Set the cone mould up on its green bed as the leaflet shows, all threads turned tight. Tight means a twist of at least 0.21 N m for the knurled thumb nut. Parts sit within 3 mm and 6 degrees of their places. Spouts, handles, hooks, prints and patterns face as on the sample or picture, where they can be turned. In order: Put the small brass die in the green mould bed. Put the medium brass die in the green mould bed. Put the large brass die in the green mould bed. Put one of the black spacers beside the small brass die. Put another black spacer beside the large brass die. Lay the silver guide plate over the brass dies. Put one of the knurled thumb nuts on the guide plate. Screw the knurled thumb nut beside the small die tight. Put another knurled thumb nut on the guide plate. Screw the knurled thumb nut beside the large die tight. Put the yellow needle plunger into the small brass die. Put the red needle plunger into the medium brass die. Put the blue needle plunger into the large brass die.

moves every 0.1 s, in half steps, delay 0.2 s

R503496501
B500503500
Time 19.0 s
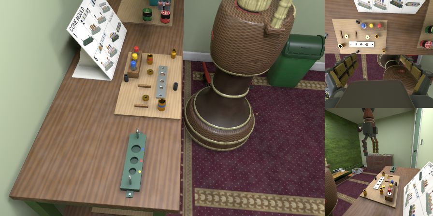C550 R512626497501600501501499600132e594502534

B501509500
B501519500
R501498497 B502529500
B502538499
B503545499
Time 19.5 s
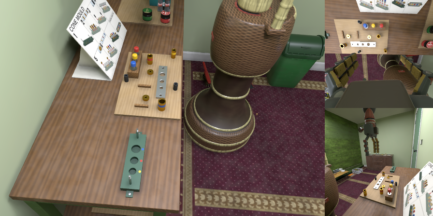C550 R512626491501600500501500600132e593502527

B503552500
B503557500
B503561499
B504562499
B504562500
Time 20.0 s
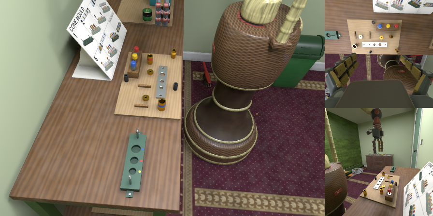C550 R509626459501600501502499600132e591502499

B503561500
B503559499
B503554499
B503547500
B502540500
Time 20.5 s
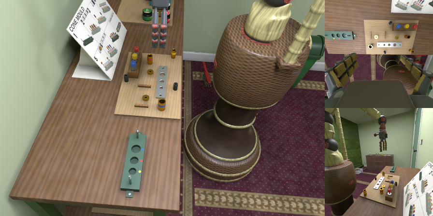C550 R507626431501600501502499600132e589502469

B502532500
B502523499
B501512500
hold
hold
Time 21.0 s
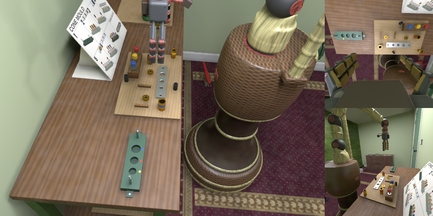C550 R506626416501600501502499600132e588502454

hold
hold
hold
R507506519500490500460
R513516544500480500460
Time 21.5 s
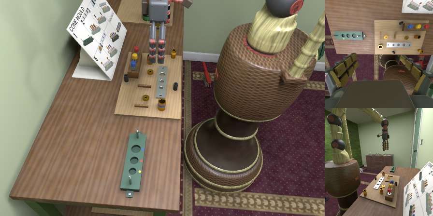C550 R506626417501600501502499600132e588502453

R522528571500470500460
R527538588500462500500
R528544597501456502460
R528546597501454502460
R528546597501454502460
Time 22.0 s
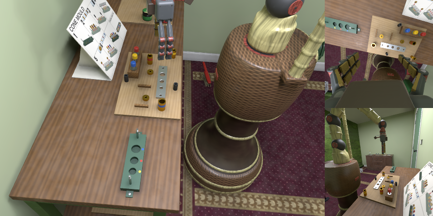C550 R511636437501600500469500595110e590502459

R529546598503454501460
R529544598503452501460
R529546598503452501460
R529546598503454501462
R529546598503454501500
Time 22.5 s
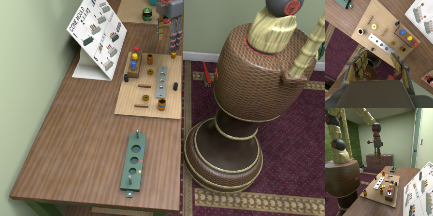C550 R517648460500600499435501576068e590503466

R529544598503452501500
R529546600503452501500
R529546600502454499500
R529546598502454499500
R527548599504454500500
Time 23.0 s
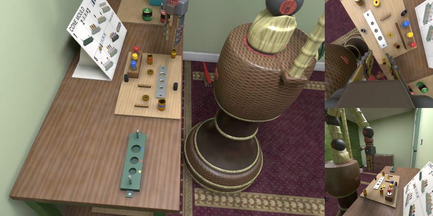C550 R524660485500600499409501542039e585506475

R527552595504456500500
R523564573503464501500
R514572551503476501500
R508566525504488500500
R503548507
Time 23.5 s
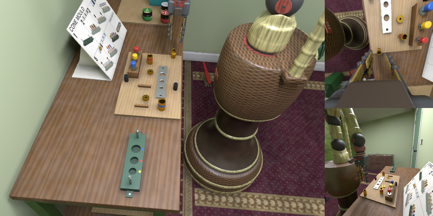C550 R530678507500600499400500508039e575515488

R500522500
hold
R502498499
R504498499500500500500
R502498499
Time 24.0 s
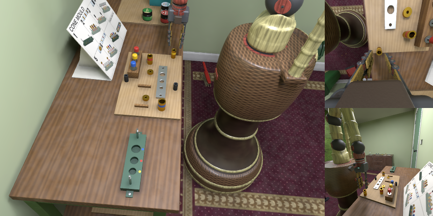C550 R530683507500600500400500507039e570519490

hold
hold
hold
R504496499
R504494499
hold
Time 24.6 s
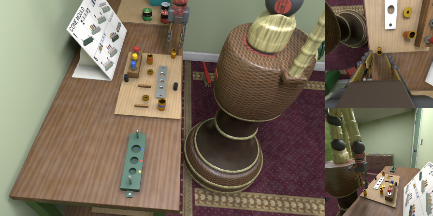C550 R530683507500600500400500507039e570519490

hold
hold
R499514498
R497528497
R497538497
R497536499500500500474
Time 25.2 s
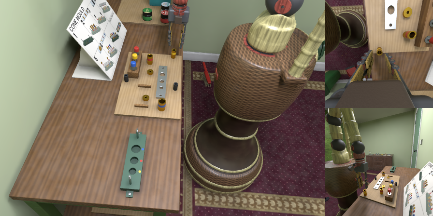C550 R529686507500600500400500507039e568521491

R502532499
R504528499
R502514499
hold
hold
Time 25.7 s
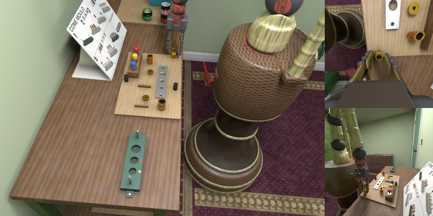C550 R529694506501600500400501507028e562527493

hold
hold
R499476492
R496458478
R487450447
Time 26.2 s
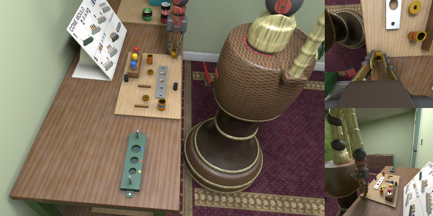C550 R529694506501600500400501507022e563526492

R482456417
R474466396
R471474389
R471480389496500501500
R473480390
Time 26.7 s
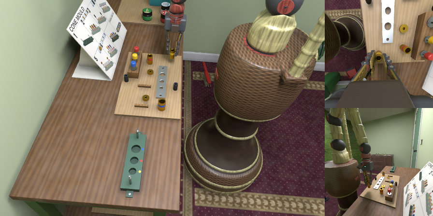C550 R523684485501600502400500507022e566519477

R473480390
R473480390
R471482389
R471480389
R471480391
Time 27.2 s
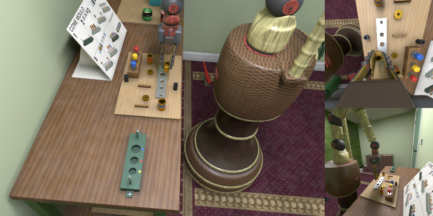C550 R516679456500600501400500507022e566518462

R472480393
R471480391
R471480391
R471480391
R471480391
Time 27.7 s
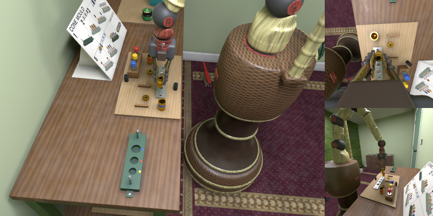C550 R509675430500600501400500507022e565519448

R471480391
R471480391
R471480391
R471480391
R472480393
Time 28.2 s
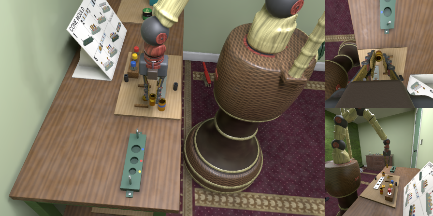C550 R502671401500600501400500508022e563523434

R472480393
R472484393
R471488391
R473498395497498499500
R473508401
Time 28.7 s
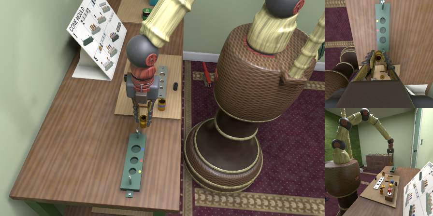C550 R493667369500600501400500507022e558532419

R477522416496500501500
R484532433
R490544454
R494554468
R498554484
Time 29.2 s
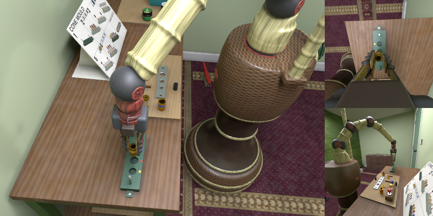C550 R488675348500600501400500507022e553546407

R500544494
R501522502
hold
hold
hold
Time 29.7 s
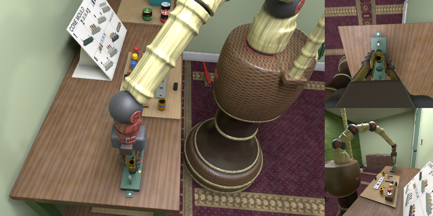C550 R487685345500600500400500507022e551553404

hold
hold
hold
R501494504
hold
hold
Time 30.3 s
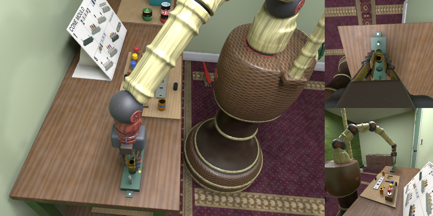C550 R487685345500600500400500507022e550553404

hold
R502512506
R503528507
R503532507
R502522506
R504514505
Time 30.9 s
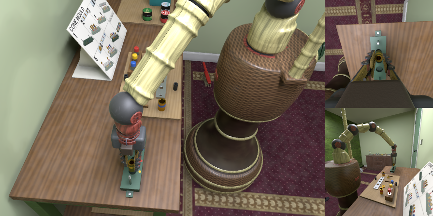C550 R487690346500600500400500507022e549556403

R503512503
R503514501
R503518501
R503512501
hold
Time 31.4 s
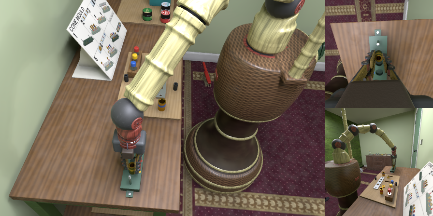C550 R487695346500600500400500507022e548559402

hold
R503494501
hold
hold
hold
R501496504500500500510
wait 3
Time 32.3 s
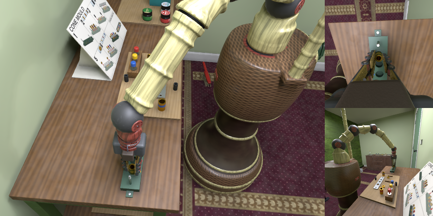C550 R487696346500600500400500507023e548559402

R503496501
hold
R503488501
R503470503
R503448512
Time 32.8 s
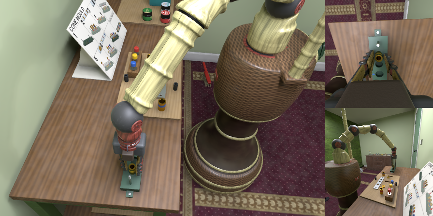C550 R487696346500600500400500507032e548559402

R505430535
R507428562500500500511
R510444589
R510468606
R510486612
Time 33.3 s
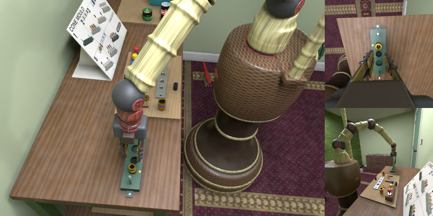C550 R488681358500600500400500507032e552545411

R510492612
R512496611
R512496611
R512498611
R511498614
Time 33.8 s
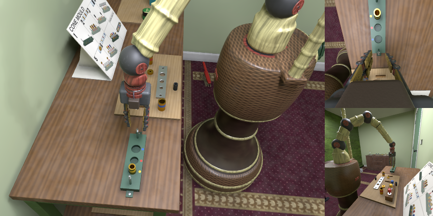C550 R490679387500600499400500507043e553534427

R511498614
R513498613
R512496611
R512496611
R510496612
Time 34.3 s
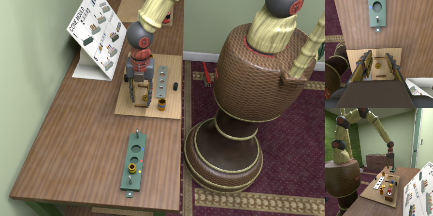C550 R493680416500600499400500507043e554528442

R510498612
R510498612
R512498611
R510498612
R510498612503500501500
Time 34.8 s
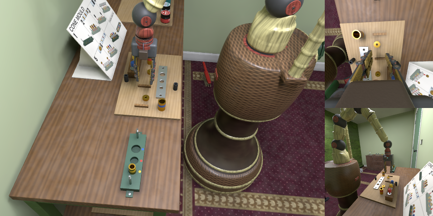C550 R495680448500600499400501507043e556525457

R510496612
R513498613
R511498614
R510500610
R508504607
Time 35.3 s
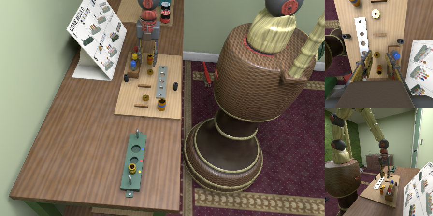C550 R497680474500600499400500507043e557523472

R508512590
R504524559
R502526527
R501514508
hold
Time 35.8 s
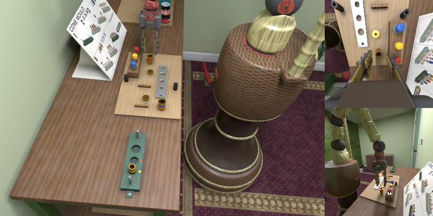C550 R499685494500600499400500507043e555527483

R502496499
hold
R500502500
R500514500
R503524501
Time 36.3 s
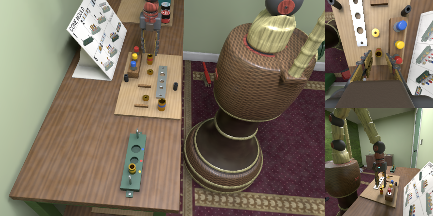C550 R499685494500600500400500507043e554527483

R503530501
R503528501500500500474
R504526500
R502518499
R502508499
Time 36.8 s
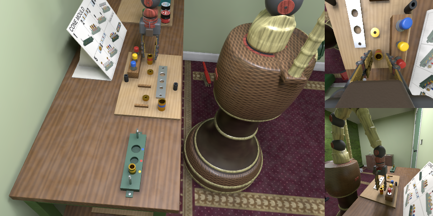C550 R499693494501600500400501507043e550532484

hold
hold
hold
hold
hold
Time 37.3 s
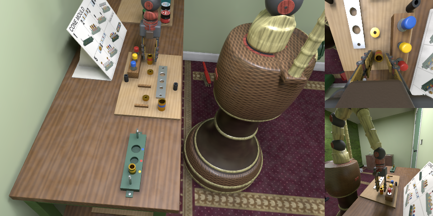C550 R499694494500600500400500507032e549533484

hold
hold
R501478493
R499458481
R495448450
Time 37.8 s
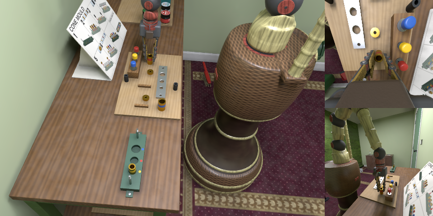C550 R499692493500600500400500507026e550532483

R496454420
R493464397
R493474391
R492480389
R491480392
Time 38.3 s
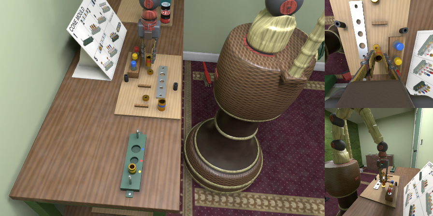C550 R497683470500600501400500507026e554526471

R491480392
R491480392
R493480391
R493480391
R491480392
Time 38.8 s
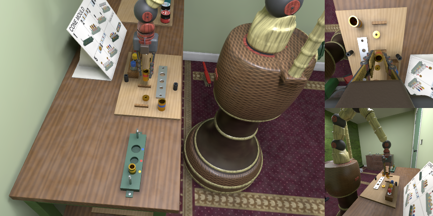C550 R495679444500600501400500507026e556525456

R491480392
R490480390
R491480392
R491478392
R491478392
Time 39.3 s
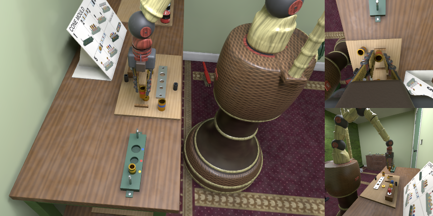C550 R492675412500600501400500507026e557526441

R491480392
R491480392
R493484391
R491490392
R493502395
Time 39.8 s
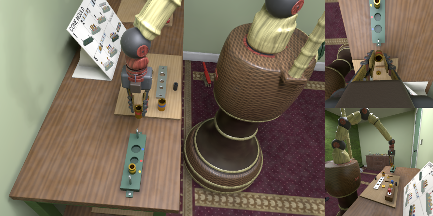C550 R490671382500600501400500507026e556531427

R493510402
R493522419
R496532437
R497546456
R499552470
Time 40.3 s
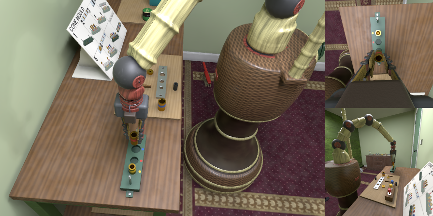C550 R488676361500600501400500507026e553542414

R500552485
R502540495
R503520501
hold
R501494502
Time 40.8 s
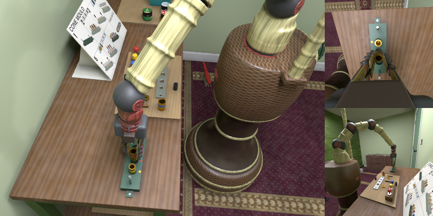C550 R488689357500600501400500507026e550550409

hold
R503498501
R503506501
R503516501
R503518503
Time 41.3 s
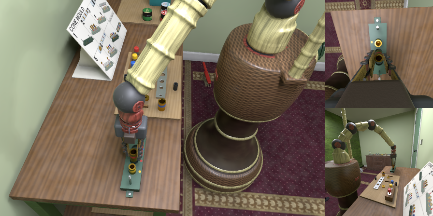C550 R488690356500600500400500507026e550551409

R503516501
R501514502
R501514502
R501508502
hold
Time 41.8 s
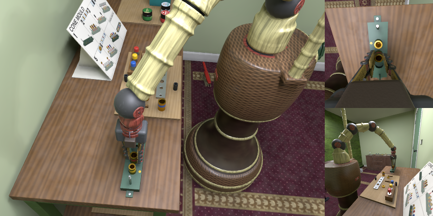C550 R488695356500600501400500507026e548555407

hold
R503498503500500500510
hold
hold
hold
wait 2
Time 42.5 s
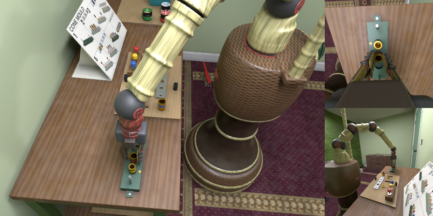C550 R488696357500600501400500507030e548555407

hold
hold
R503484501
R503462501
R506434510498500501511
R517412526
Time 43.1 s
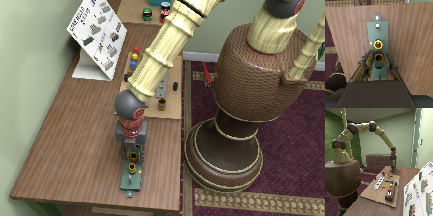C550 R488695357500600501400500507037e549553408

R534422553
R549454580
R557486600
R553498606
R547500608
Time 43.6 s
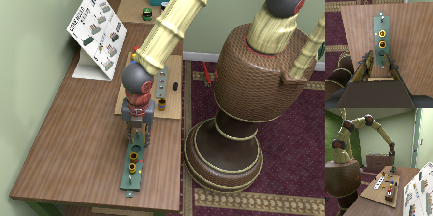C550 R496679369499600499400499507040e557536419

R544500611
R541500613
R537498614
R534500611
R532504608
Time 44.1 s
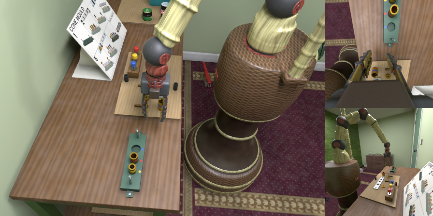C550 R507680398500600499400500507048e563526434

R526516587
R514526552
R507526523
R503514507
hold
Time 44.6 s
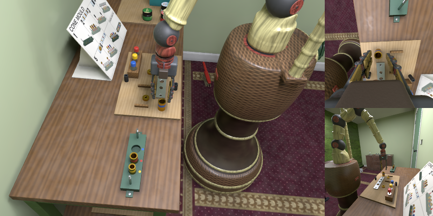C550 R513684419500600499400500507048e562525442

hold
hold
hold
R503508503
R505520507
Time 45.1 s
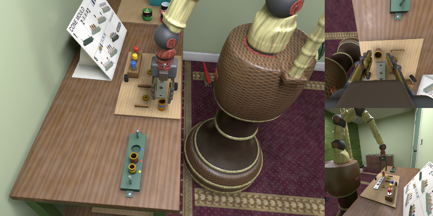C550 R513685419500600500400500507048e562525442

R505530507
R501528504500500500474
R503526501
R503522501
R503512501501500502500
